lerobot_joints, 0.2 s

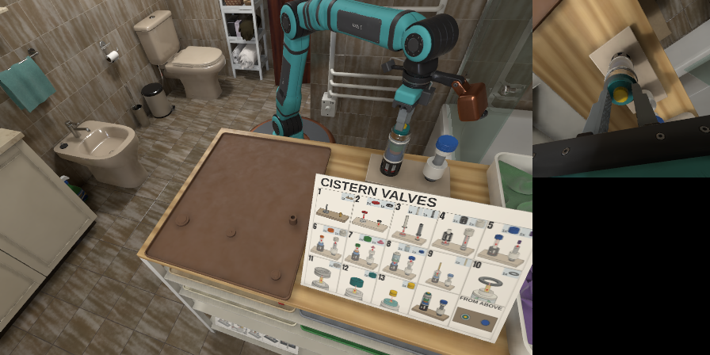R joints -18 11 73 0 96 -21, 725 218 212, 0 -1 -100, -64 77 -1, 30. Base. Camera 1304 -191 737, -67 2 -74, 15 98 -11
{"j1.pos": -18.3, "j2.pos": 10.7, "j3.pos": 73.1, "j4.pos": -0.4, "j5.pos": 96.0, "j6.pos": -21.5, "grip.pos": 27, "forward.pos": 0.0, "left.pos": 0.0, "turn_left.pos": 0.0}

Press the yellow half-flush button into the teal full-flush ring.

{"j1.pos": -18.2, "j2.pos": 10.7, "j3.pos": 72.8, "j4.pos": -0.4, "j5.pos": 96.3, "j6.pos": -21.5, "grip.pos": 27, "forward.pos": 0.1, "left.pos": 0.1, "turn_left.pos": 0.0}
